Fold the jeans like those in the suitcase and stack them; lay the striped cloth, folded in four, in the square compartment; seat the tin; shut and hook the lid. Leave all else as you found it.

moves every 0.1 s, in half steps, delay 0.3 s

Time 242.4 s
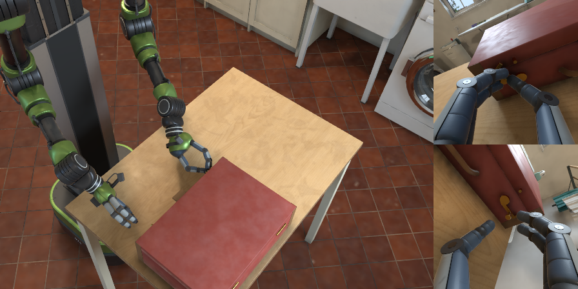C552 R446812420573533440491418444034t500474646i512525647m488525647e358754512 L502809469575526439434544438000t500510645i512496644m488490647e437757587

L491492492492498503500
L491492492492498503500
L494494492
L495496494495498504500
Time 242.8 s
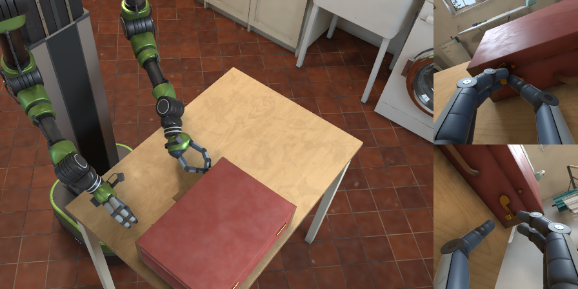C552 R446812420573533440491418444034t500474646i512525647m488525647e358754512 L501807467575525438434539436000t500510645i512496645m488489647e438757587

L495496494495498504500
L495496494
L495496494496500501500
L496496495496500501500
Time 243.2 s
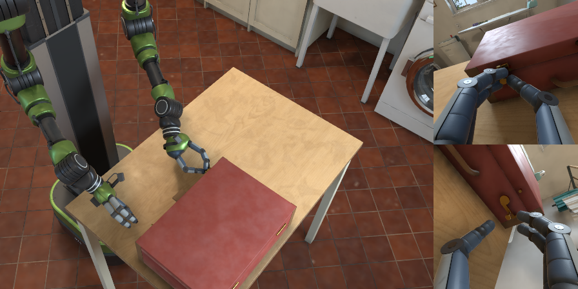C552 R446812420573533440491418444034t500474646i512525647m488525647e358754512 L500807466575524438434536434001t500510645i512495646m488489647e438758587

hold
hold
hold
hold
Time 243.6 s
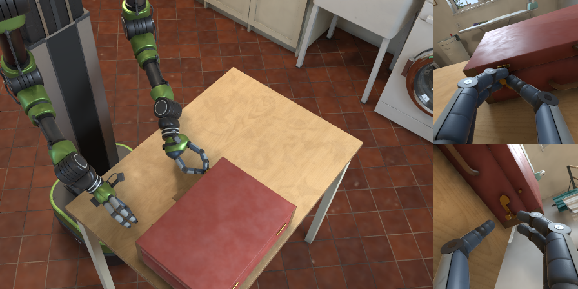C552 R446812420573533440491418444034t500474646i512525647m488525647e358754512 L499806466575524438434534433000t500509645i512495646m488489648e439758587

hold
L498500497
L496500495
L496500495501500502500
hold
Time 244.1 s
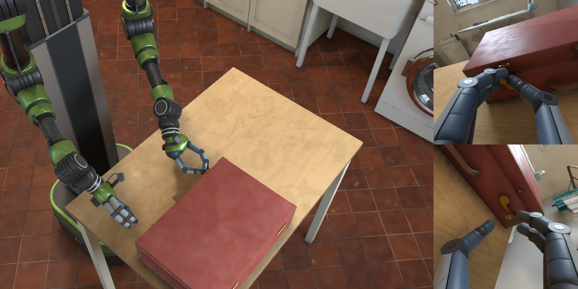C552 R446812420573533440491418444034t500474646i512525647m488525647e358754512 L499806465575523438434533432000t500509645i512495646m488489648e439758587

L496498495
hold
L500498500
Lt500497499i500500499
